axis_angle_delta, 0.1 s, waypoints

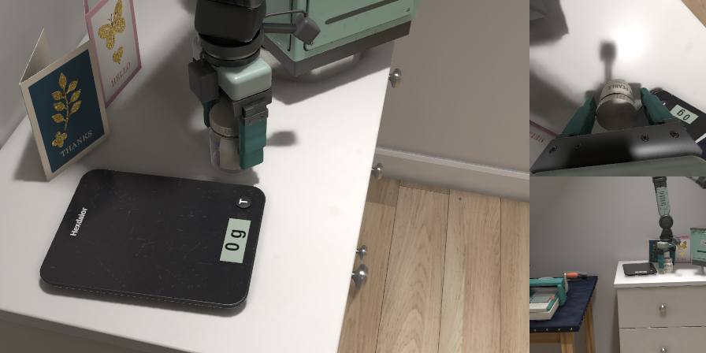R 213 171 43, 0 0 -100, 0 100 0, 77. Camera 516 720 608, -38 -59 -71, -85 52 2

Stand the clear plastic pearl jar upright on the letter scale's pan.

position: 0.0 0.0 -0.6; rotation: 0.79 -0.57 0.25 0.1; gripper: 4.9
